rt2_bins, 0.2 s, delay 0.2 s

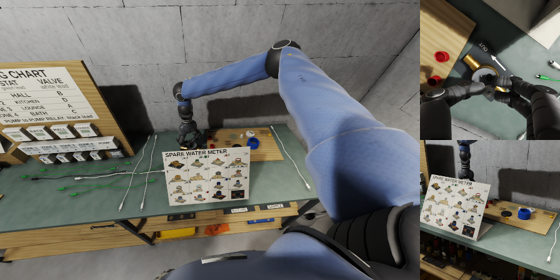R 802 -83 102, -1 0 -100, -30 95 0, 16, tips 0 -20 158, 15 17 160, -15 18 160. Base. Head -16 46. Camera 137 -26 815, 66 -19 -72, -28 -96 0

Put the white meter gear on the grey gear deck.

0 128 128 128 128 128 128 230 128 128 128 128 128 128 128 128 128 128 128 128 128 128
